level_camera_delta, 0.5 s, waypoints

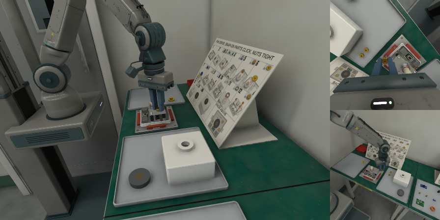R -47 274 547, 0 100 0, -81 0 58, 17. Base. Camera 376, -4 47 88, 100 9 0

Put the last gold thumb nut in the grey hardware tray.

R520568440500592500483 B500500500
